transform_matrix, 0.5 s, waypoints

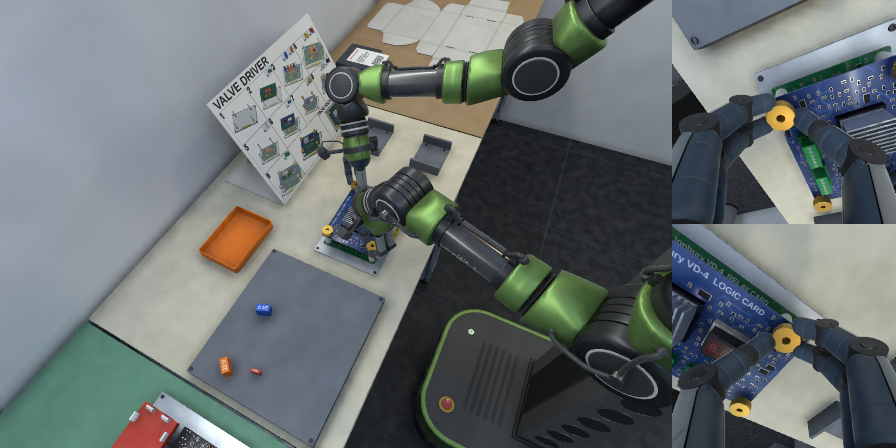R 563 -60 51, 0 1 -100, 67 -75 0, 13, tips 0 -16 144, 12 15 146, -12 14 147. L 457 84 55, 0 0 -100, 90 -44 0, 14, tips 0 16 145, 12 -15 146, -12 -16 147. Base. Camera 283 507 766, 30 -50 -81, -88 -46 -5
right matrix: 0.745 0.667 0.001 0.563 0.667 -0.745 0.005 -0.060 0.004 -0.003 -1.000 0.051; gripper: 0.013; thumb: 0.000 -0.016 0.144; index: 0.012 0.015 0.146; middle: -0.012 0.014 0.147
left matrix: 0.442 0.897 -0.004 0.457 0.897 -0.442 0.000 0.084 -0.002 -0.003 -1.000 0.055; gripper: 0.014; thumb: 0.000 0.016 0.145; index: 0.012 -0.015 0.146; middle: -0.012 -0.016 0.147
base: 0.000 0.000 0.000

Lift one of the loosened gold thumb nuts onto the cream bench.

right matrix: 0.996 0.091 0.004 0.564 0.091 -0.996 0.003 -0.059 0.004 -0.002 -1.000 0.057; gripper: 0.022; thumb: 0.000 -0.020 0.145; index: 0.012 0.020 0.146; middle: -0.012 0.018 0.147
left matrix: 0.443 0.897 -0.004 0.457 0.897 -0.443 0.000 0.084 -0.002 -0.003 -1.000 0.056; gripper: 0.000; thumb: 0.000 0.004 0.141; index: 0.012 -0.007 0.144; middle: -0.012 -0.004 0.143
